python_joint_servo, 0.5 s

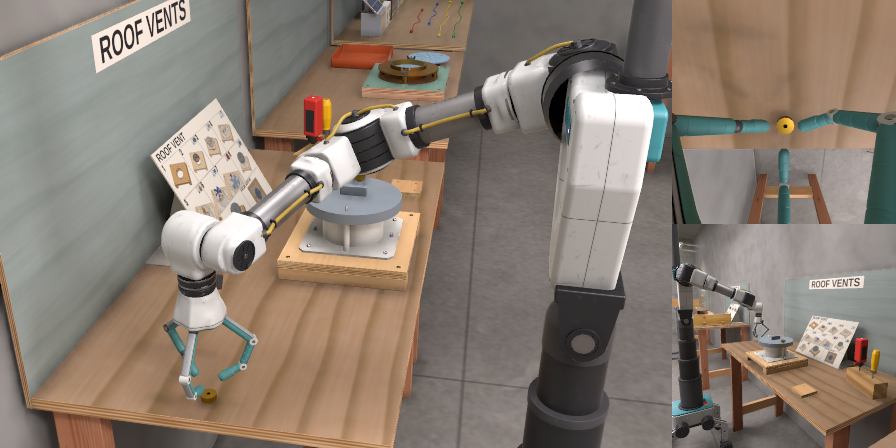R joints 68 12 -92 81 70 -80 -82, 587 41 18, 0 0 -100, -88 47 0, 42, tips 0 -27 168, 24 13 168, -24 14 168. Torso joints 476. Base. Camera 134 1033 850, 20 -88 -43, -97 -23 0
arm.servo_j([1.192, 0.216, -1.606, 1.407, 1.216, -1.403, -1.427])
arm.gripper.move(0.042)
arm.move_thumb(0.000, -0.027, 0.168)
arm.move_index(0.024, 0.013, 0.168)
arm.move_middle(-0.024, 0.014, 0.168)
torso.move(0.476)
base.move(0.000, 0.000, 0.000)

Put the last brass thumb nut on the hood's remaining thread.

arm.servo_j([1.155, 0.194, -1.642, 1.349, 1.192, -1.345, -1.442])
arm.move_middle(-0.023, 0.013, 0.167)
